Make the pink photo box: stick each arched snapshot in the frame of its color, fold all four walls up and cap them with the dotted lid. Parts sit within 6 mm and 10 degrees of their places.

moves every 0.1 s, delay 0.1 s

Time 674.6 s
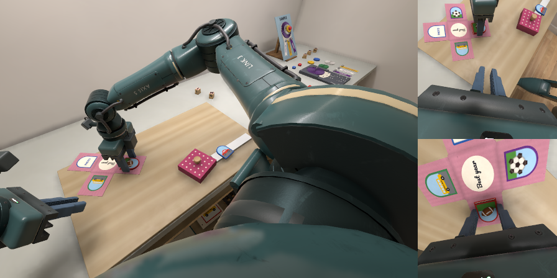C545 R434621339500600500507500600045e502537351 L427598295527579555590500456014e384528200 E446545

hold
R500500500 L500500500
R500496500
R501492502
R503493512
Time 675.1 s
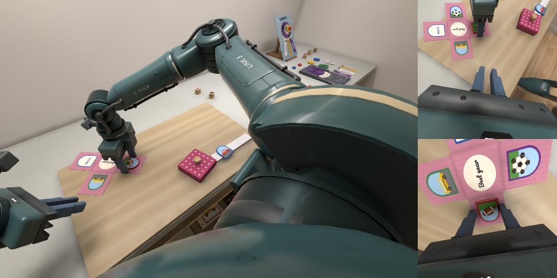C545 R434621339500600500507500600053e502537351 L427598295527579555590500456014e384528200 E446545

R505498520
R504505516
R501510506
R500508501
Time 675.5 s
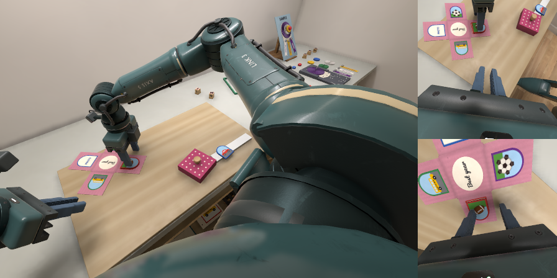C545 R436620345500600500507500600053e505537352 L427598295527579555590500456014e384528200 E446545

hold
hold
R500499500
R500491500
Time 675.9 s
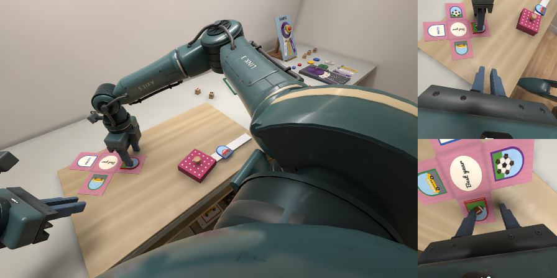C545 R436620345500600499507501600053e505538352 L427598295527579555590500456014e384528200 E446545

R499479500
R503470500500501500500
R516465501500504500500e522482503
R533466503500508500500e538482505
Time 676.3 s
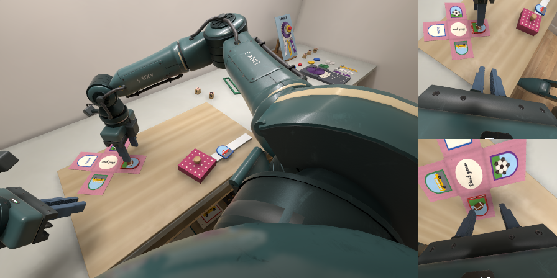C545 R436613345500600500508500600053e507534352 L427598295527579555590500456014e384528200 E446545

R548478505500512500500e550489505
R557493505500514500503
R560500505500515500500
R561501505499515499503
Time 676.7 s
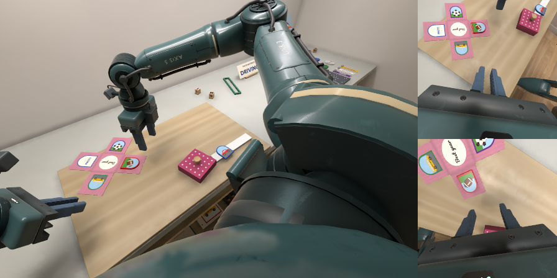C545 R455603347500600500523500597054e527530354 L427598295527579555590500456014e384528200 E446545

R561501505499515499500
R561501505500515499500
R561500506500515499500
R561501506500515500500
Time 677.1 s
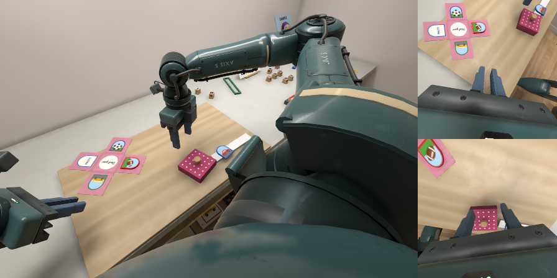C545 R481603349500600500544500590057e555537349 L427598295527579555590500456014e384528200 E446545

R560504506500515500503
R556507506500514499500e549531460
R540515504500509499500
R521521502500505499500
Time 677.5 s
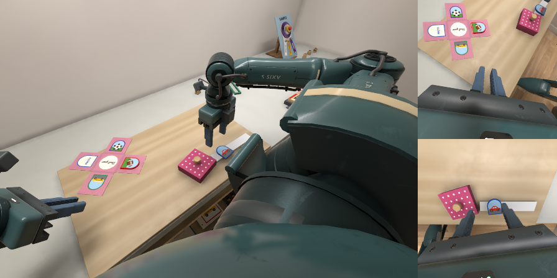C545 R506605351499600500563501578060e579549334 L427598295527579555590500456014e384528200 E446545

R509516501
hold
hold
hold
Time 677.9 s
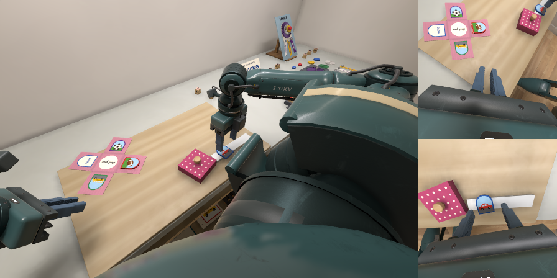C545 R511611351500600500566500575060e583552330 L427598295527579555590500456014e384528200 E446545

R499509498500501500500
R498518495500502500497
R499522496
R499519498
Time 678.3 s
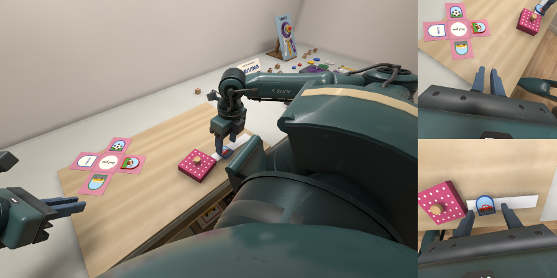C545 R511614350500600500567500574057e583551330 L427598295527579555590500456014e384528200 E446545

R500513499
R500507500500500500482
hold
hold
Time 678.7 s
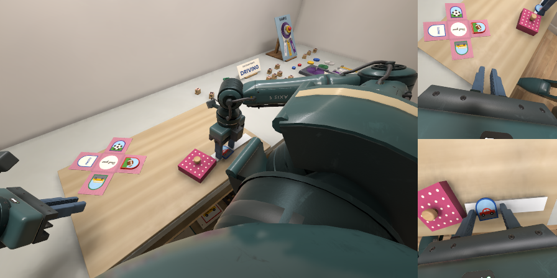C545 R511619350500600500567499574051e582550332 L427598295527579555590500456014e384528200 E446545

hold
R500504500
R498492499
R492479499500499501500
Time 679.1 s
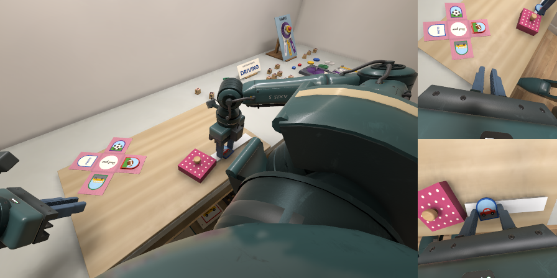C545 R511619350501600500568500574043e582550332 L427598295527579555590500456014e384528200 E446545

R473473498500495500500
R453478497500491500500
R441488496500490500500
R438496495500490500500
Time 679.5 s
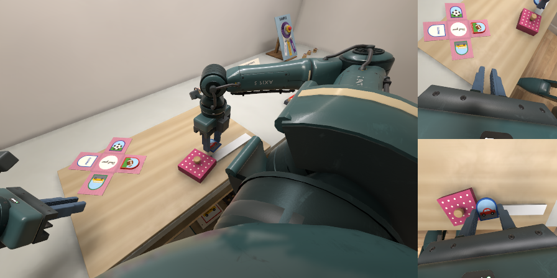C545 R497610349500600500561500579043e574546339 L427598295527579555590500456014e384528200 E446545

R438500495500489500500
R437500496500489501500
R437500496500489501500
R436500496500489501500e433487508
